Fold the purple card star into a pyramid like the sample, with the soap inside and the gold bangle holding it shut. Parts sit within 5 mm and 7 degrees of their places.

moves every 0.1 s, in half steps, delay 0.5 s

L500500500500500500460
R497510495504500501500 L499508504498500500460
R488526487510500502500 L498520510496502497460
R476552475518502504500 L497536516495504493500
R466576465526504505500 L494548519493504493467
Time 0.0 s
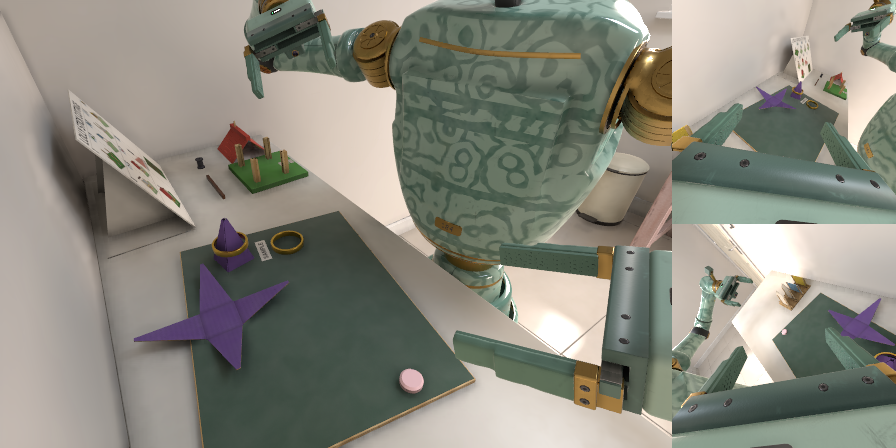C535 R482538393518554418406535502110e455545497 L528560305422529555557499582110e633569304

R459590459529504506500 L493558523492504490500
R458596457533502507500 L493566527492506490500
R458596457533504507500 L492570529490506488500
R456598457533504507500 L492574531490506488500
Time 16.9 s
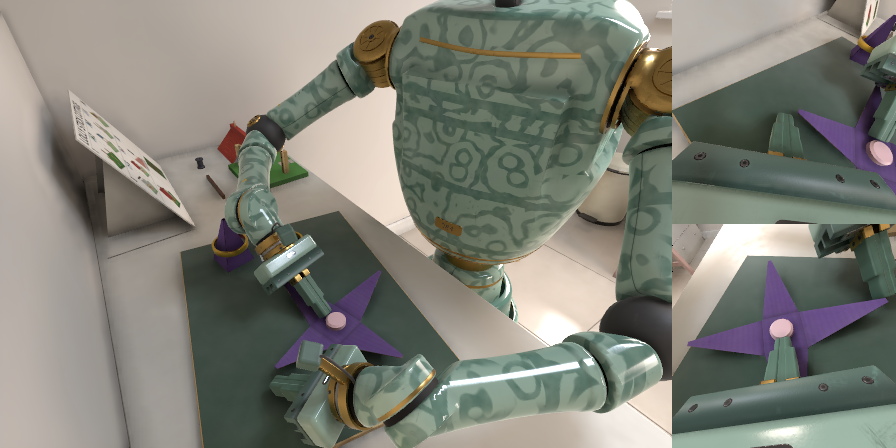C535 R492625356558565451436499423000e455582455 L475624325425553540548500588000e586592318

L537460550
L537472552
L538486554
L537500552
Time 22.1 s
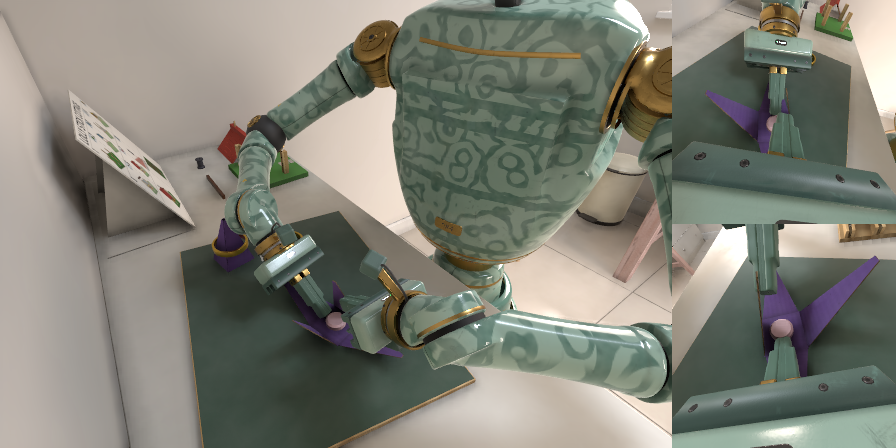C535 R492625356558564450436499424000e455582455 L501612350448553567579500561000e600588311

L553510449504484503500
L538508463502488502500
L520504480
L508502491502498500500
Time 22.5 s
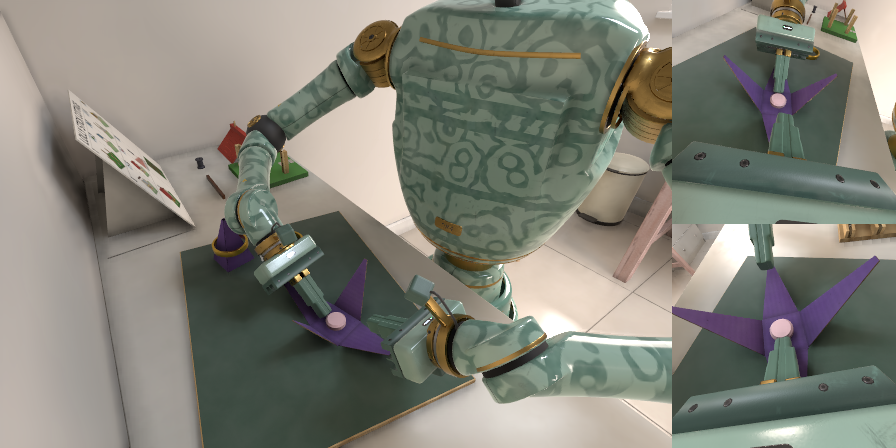C535 R492625356558564450436499423000e455582455 L512613340441550563573500569000e614588310

hold
hold
L500500500
hold
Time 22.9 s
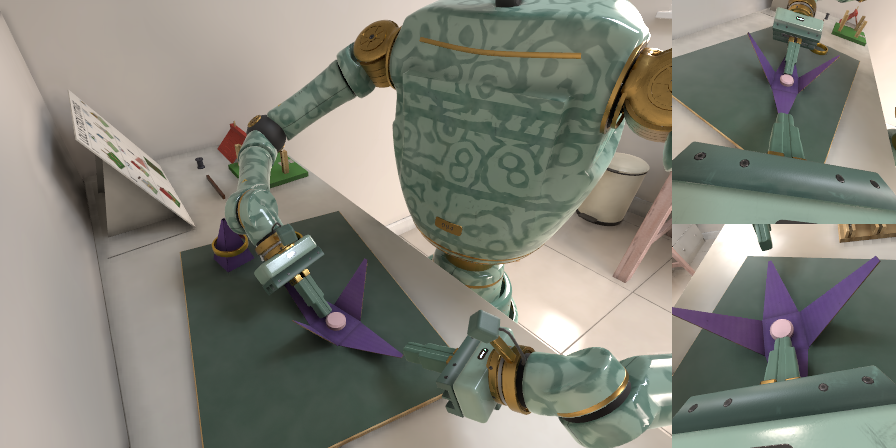C535 R492625356558564450436499424000e455582455 L522615330433547557565501576000e629586312

L500502500
L498510500
L498520502
L497530504
L495534505
L495532503
L495526503
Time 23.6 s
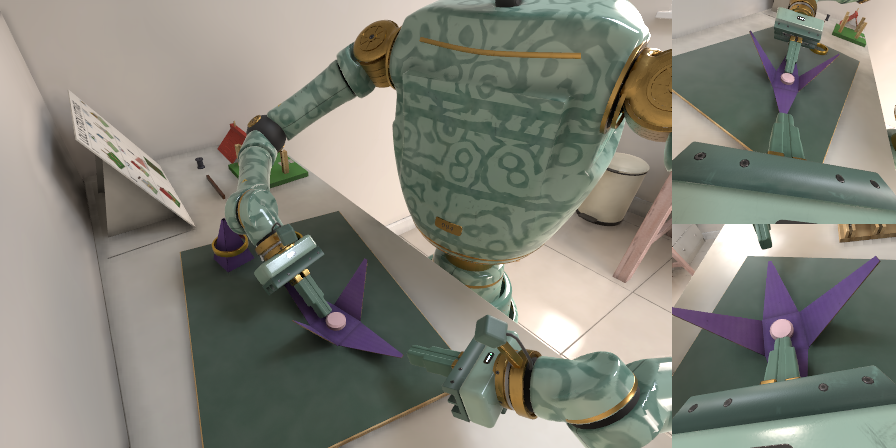C535 R492625356558564450436499423000e455582455 L523616330433547557565500576000e630585312

L488516510
L478504518
L471478525
L463456531
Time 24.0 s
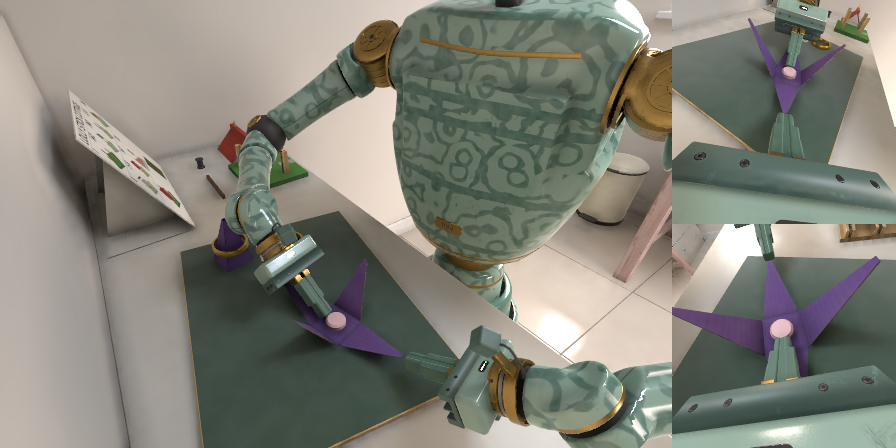C535 R492625356558564450436499424000e455582455 L522621330433547557565500576000e629588314

L458450537
L453452540
L451460541
L449468543
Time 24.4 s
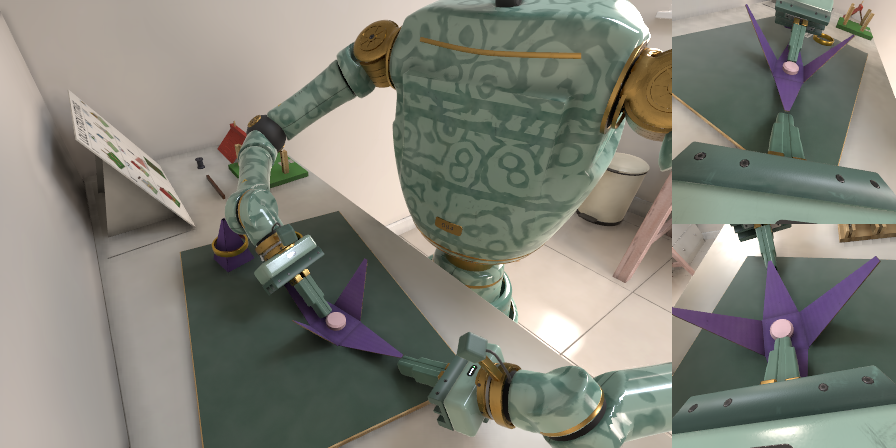C535 R492625356558564450436499424000e455582455 L520625332433547557565500576000e627590315

L446482546e445518509
L444496546500498500500
L447512542
L456520536
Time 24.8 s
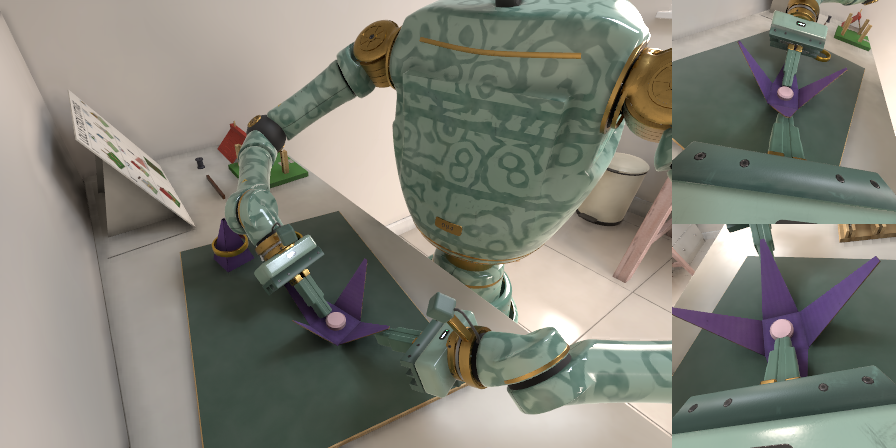C535 R492625356558564450436499424000e455582455 L511615340433547557565500576000e620590313

L475514522
L500500500
L532486472
L556480452500500500540
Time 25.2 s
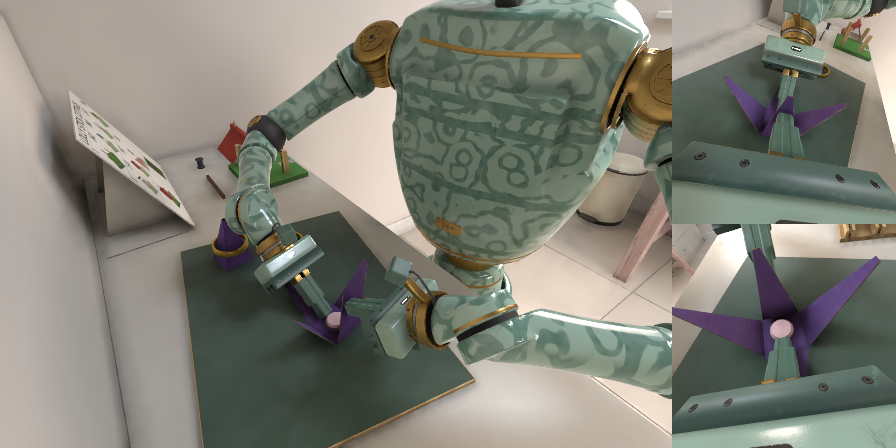C535 R492625356558564450436499424000e455582455 L500611349433547557565500576000e608593314

L556492452500500500540
L544508462502502500540
L533524470505502505540
L525534474508500510540
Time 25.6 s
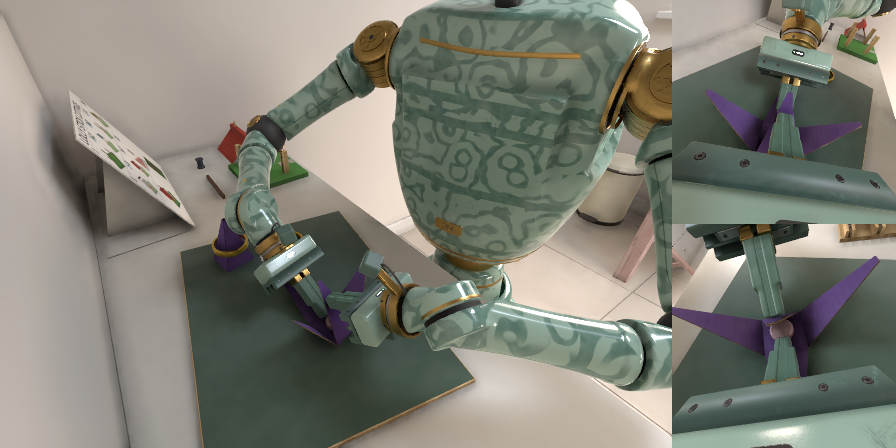C535 R492625356558564450436499424000e455582455 L494614354433547557564500576000e603595316

L517536485512500513530
L507532493511500514500
L500522500508500510500
hold
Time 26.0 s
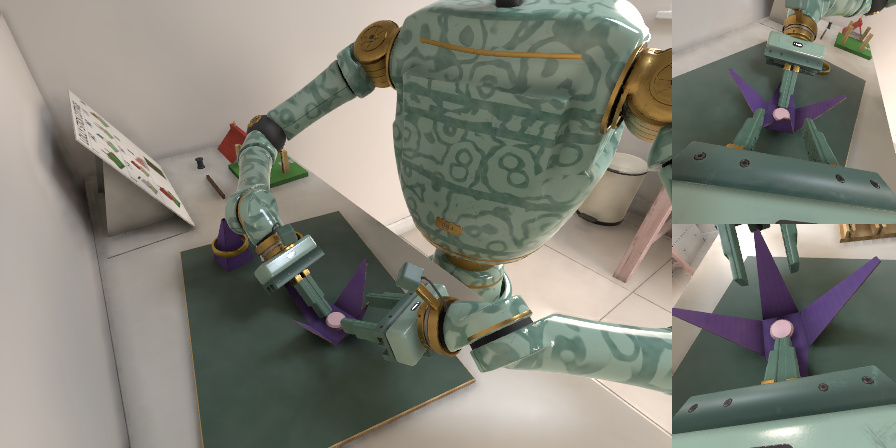C535 R492625356558564450436499424000e455582455 L505612345432547557565500576055e614591313

hold
L500500500500500500500
hold
hold
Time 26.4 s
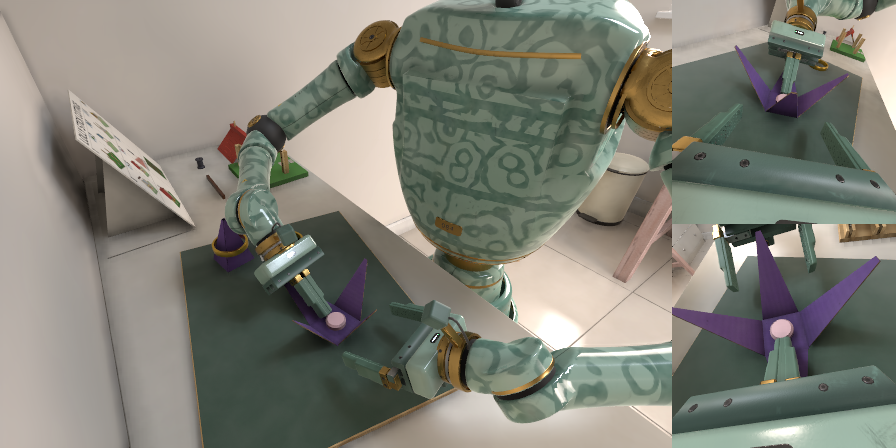C535 R492625356558564450436499424000e455582455 L509619342429537560565500576110e620595317

L488504508
L476508518
L461512531
L451512541
L446504544
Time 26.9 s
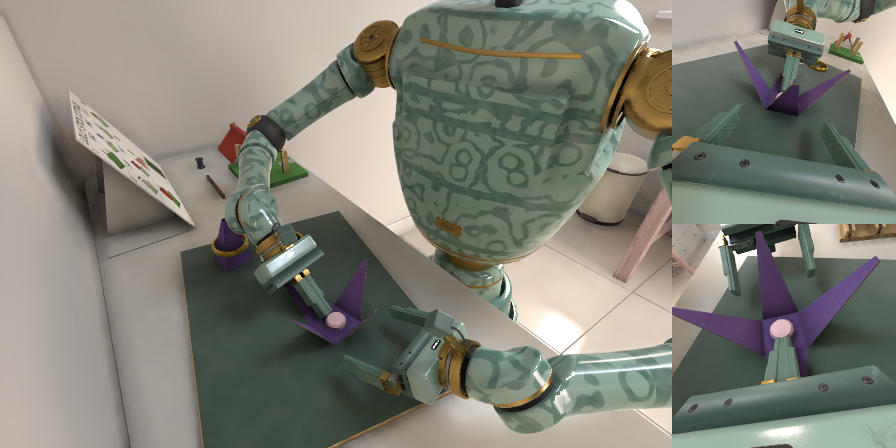C535 R492625356558564450436499424000e455582455 L509620342428534561565500576110e620596319

L449494543
L456488538
L463492533500500500461
L468496526
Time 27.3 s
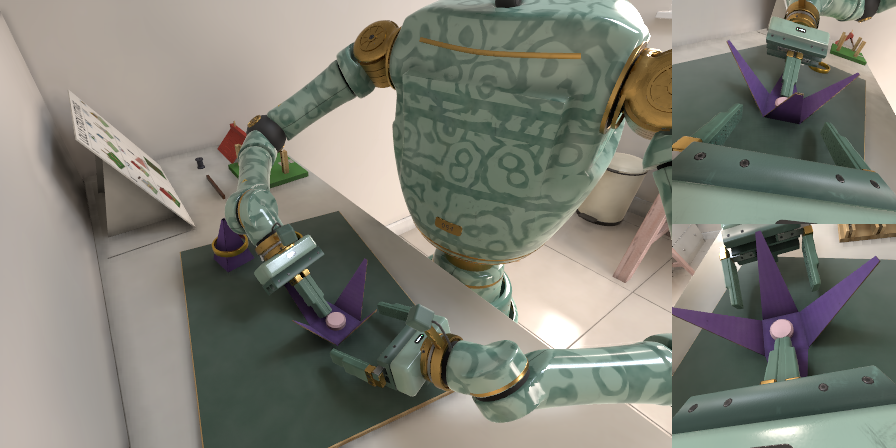C535 R492625356558564450436499424000e455582455 L503622347428534561565500576110e615598320

L474500519
L486500511
hold
hold
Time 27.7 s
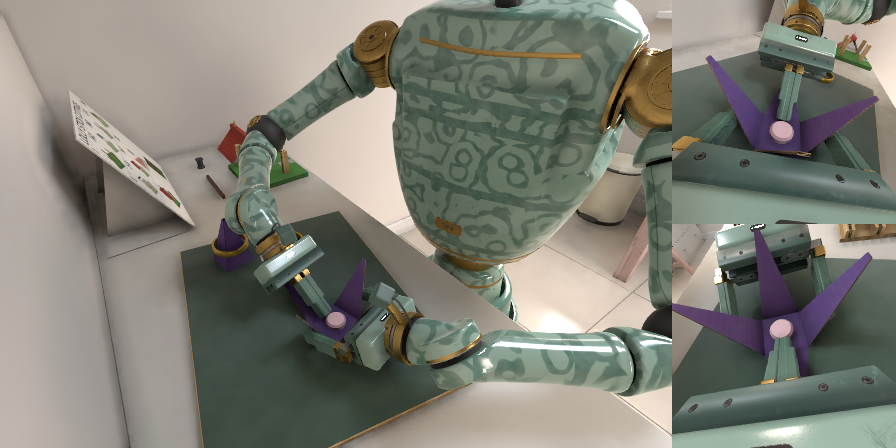C535 R492625356558564450436499424000e455582455 L493621355429534561565500576110e605601322

hold
hold
hold
R500498502
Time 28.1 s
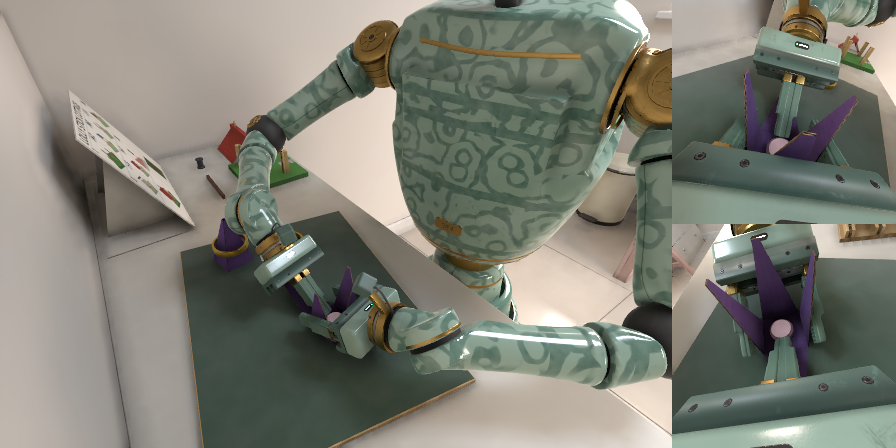C535 R492625356558564450436499424000e455582455 L488621359429534561565500576071e600601324

R499478504
R490450508
R480434516502500500540
R476438530500504500540
R473456544500510500540
R469478563498520500540
R468498579496528497540
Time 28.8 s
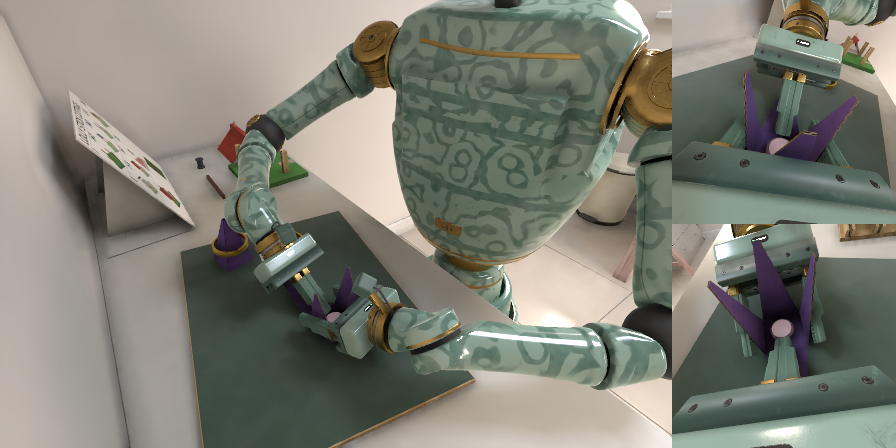C535 R492623357558565451436500424000e454581455 L488621359429534561565500576071e600601324

R466510589496530497519
R463512593498532498500
R464512591498534498500
R466512591496534499500
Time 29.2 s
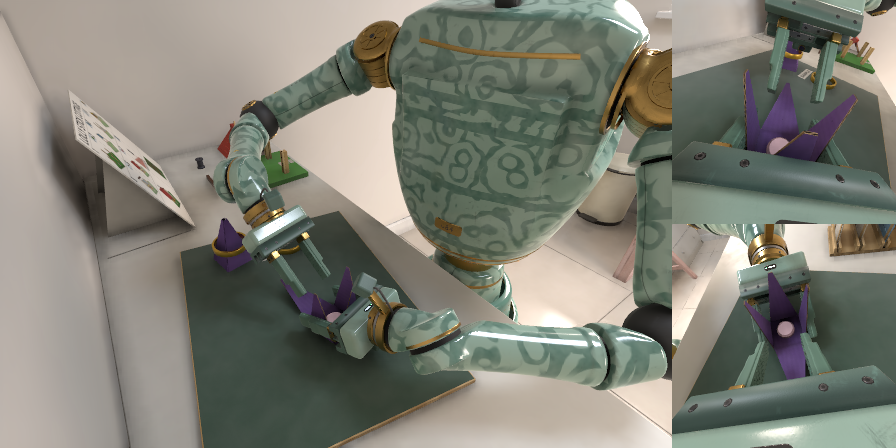C535 R487611362556566449433500426046e451575462 L488621359429534561565500576071e600601324

R465514593496532499500
R468512589498530498500
R471510572498526498500
R479508553498518500500
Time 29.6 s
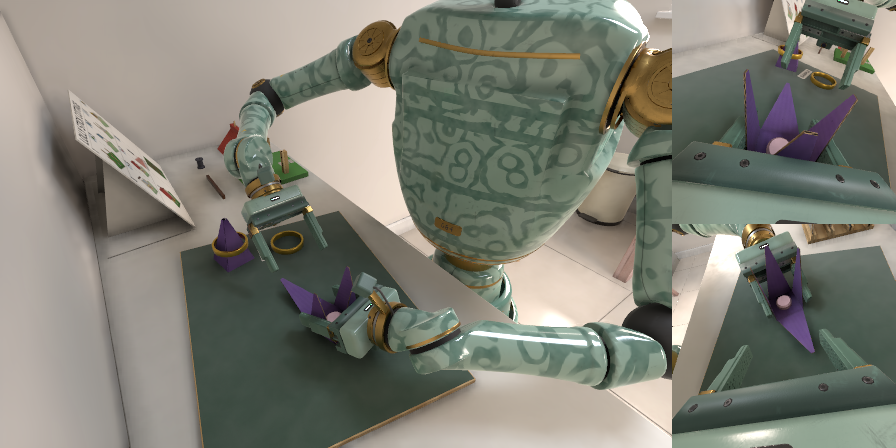C535 R479612380544564437418500442094e454568486 L488621359429534561565500576071e600601324

R486506530500510500500
R496502511500504500500
R500500502
hold
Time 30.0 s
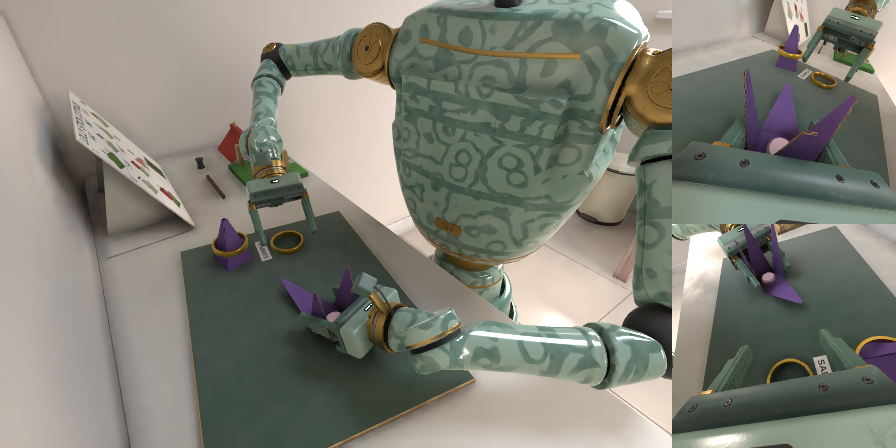C535 R472615399529562427407500463094e460549504 L488621359429534561565500576071e600601324

hold
hold
R504514501
R506532501
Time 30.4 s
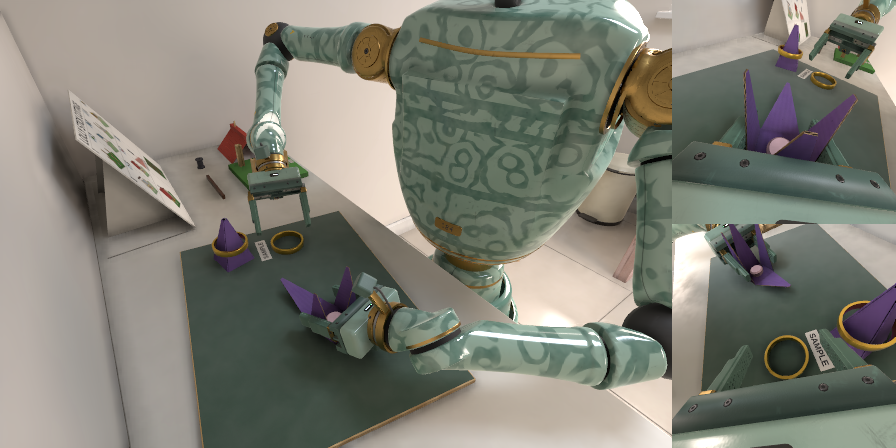C535 R469616406522562424404500472094e462541507 L488621359429534561565500576071e600601324

R506540501
R506536501
R505522503
R502508502
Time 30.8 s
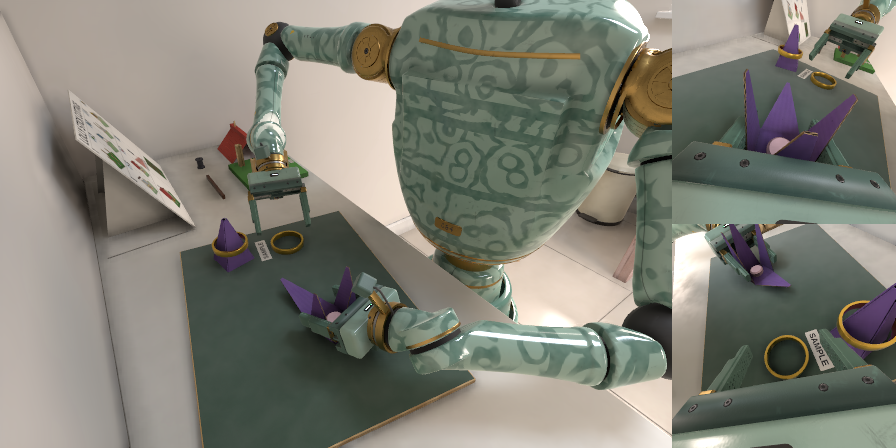C535 R469616406522562424404500472094e462541507 L488621359429534561565500576071e600601324

hold
R500498500500500500472
hold
hold
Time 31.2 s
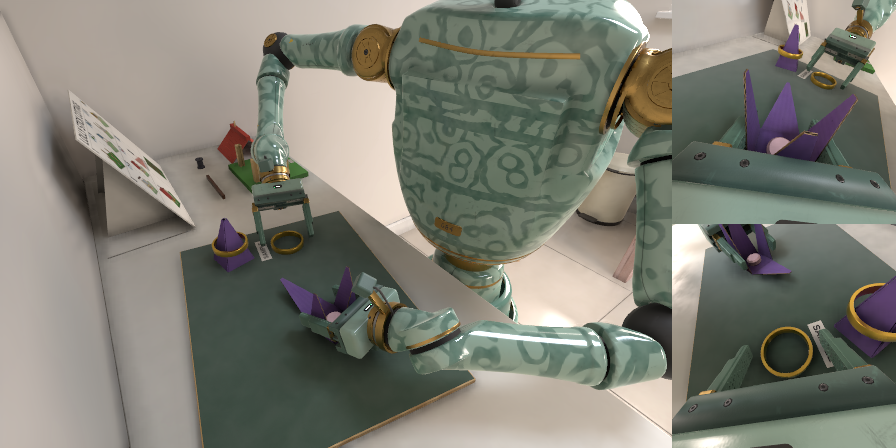C535 R470624406522561424404500472094e461546506 L488621359429534561565500576071e600601324

hold
hold
R500500500500500500494
hold
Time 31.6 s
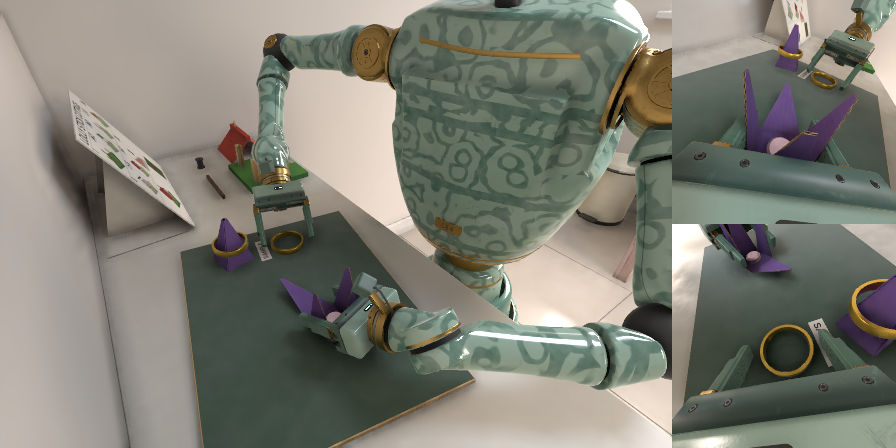C535 R470624406522561424404500472077e461547506 L488621359429534561565500576071e600601324

hold
R500484500
R500470498
R503462486498504498500
R506462471497506495500
R509470447494512491500
R513482423491516486500
R514486407489520484500
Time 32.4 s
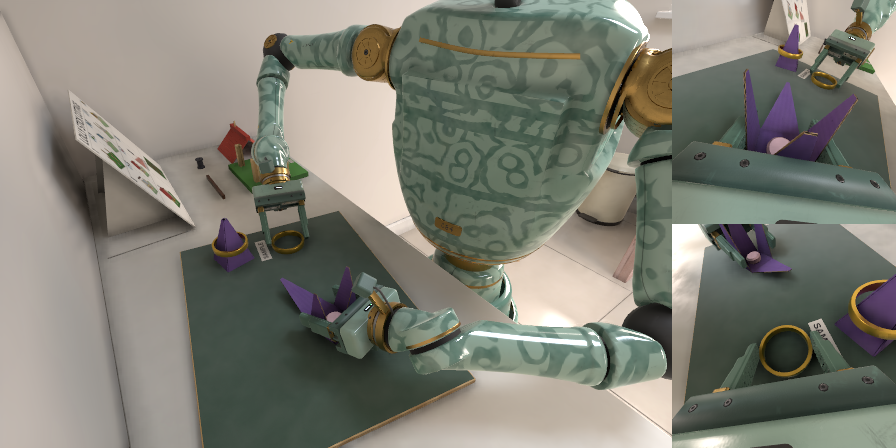C535 R470623406522561424404500472071e461546506 L488621359429534561565500576071e600601324

R513486405489520482500 L500500500500500500490
R510484406487522483500 L500498500500500500490
R512486411489522484500 L500498500500500500492
R508490428491518486500
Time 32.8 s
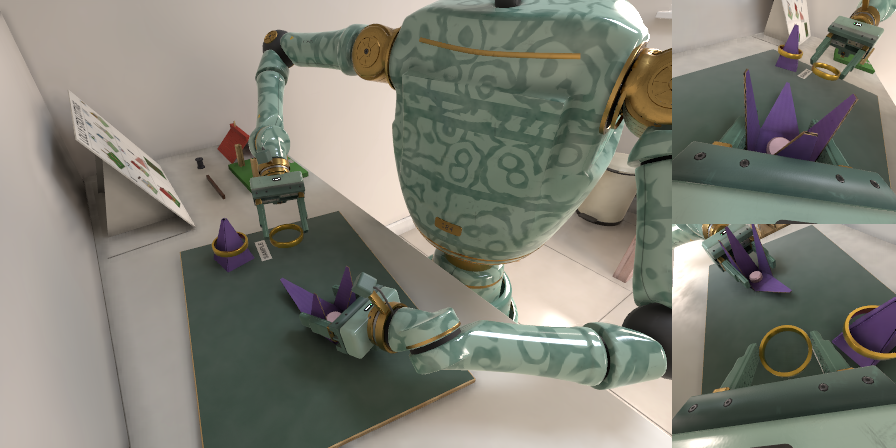C535 R471616400521559422403503476071e461547506 L488621359429534561565500576071e600601324

R506494448494512491500
R505496473497508495500
R502498490
hold
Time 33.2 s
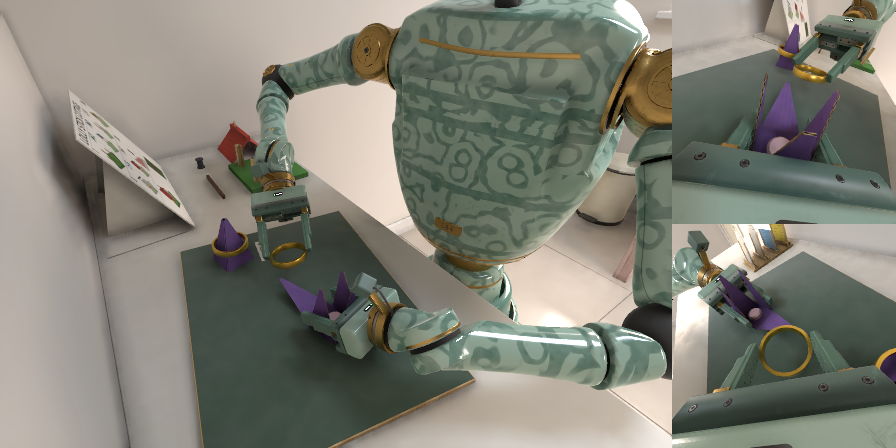C535 R474613381516550415402514489071e459567497 L488621359429535561565500576061e600601324

L502500502500500500503
hold
hold
L500498500500500500497
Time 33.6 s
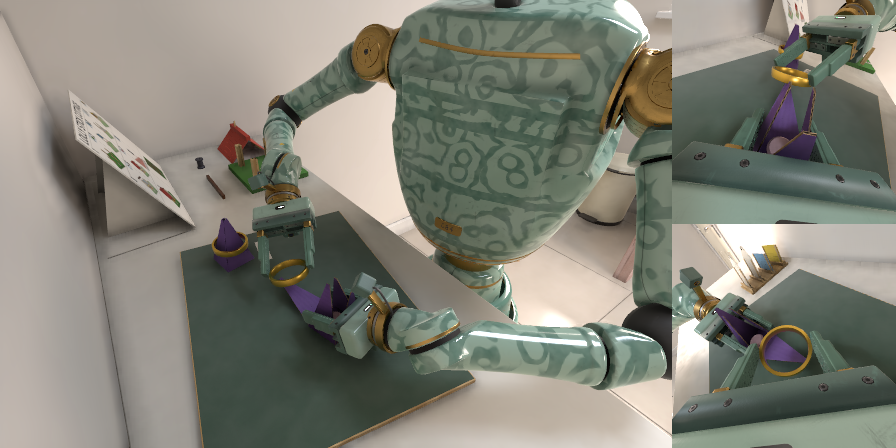C535 R475611369511545412402521498071e463581489 L488621359429535561565500576055e600601324

hold
hold
hold
hold
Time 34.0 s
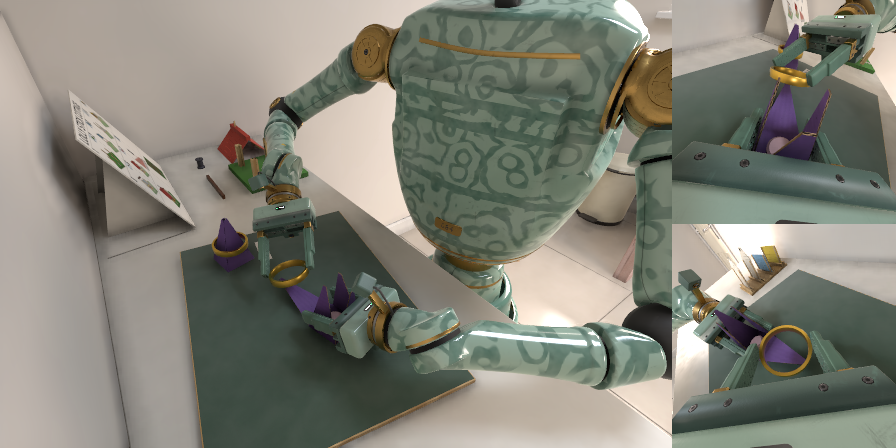C535 R475611369511545412402521499071e463582489 L488621359429535561565500576058e600601324

hold
L502498500
hold
L502500500
L502500502
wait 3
R500508500
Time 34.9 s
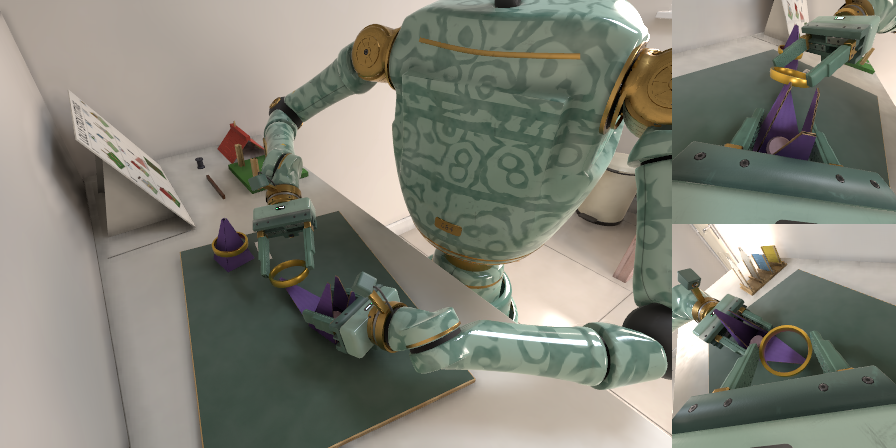C535 R475611369511545412402521499071e463582489 L489621359429535561565500576056e600601323

R500520500500498500500
R500528500
R498530500502498498500
R498530502
R502524498
R517510487
R531494476500498500500e507522477
